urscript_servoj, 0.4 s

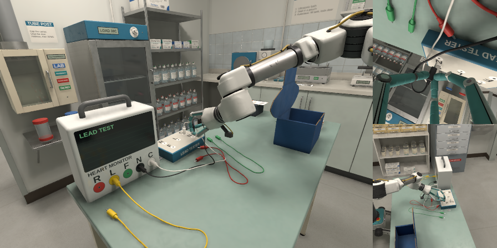R joints 132 47 -132 106 -140 57 -170, 779 -307 89, 83 -22 -51, 29 96 6, 5, tips 0 -19 198, 4 0 201, -3 1 200. Torso joints 218. Base. Camera 291 231 387, 65 -67 -36, -73 -68 -4
servoj([2.3080, 0.8183, -2.3005, 1.8480, -2.4391, 0.9873, -2.9619])
rq_move(248)
set_thumb([0.000, -0.019, 0.198])
set_index([0.004, 0.000, 0.201])
set_middle([-0.003, 0.001, 0.200])
set_torso([0.218])
set_base([0.000, 0.000, 0.0000])

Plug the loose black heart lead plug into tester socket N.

servoj([2.2926, 0.8283, -2.2982, 1.8473, -2.4594, 0.9671, -2.9456])
rq_move(208)
set_thumb([0.000, 0.002, 0.191])
set_index([-0.029, -0.016, 0.182])
set_middle([0.028, -0.016, 0.183])
set_base([0.000, 0.000, 0.0002])
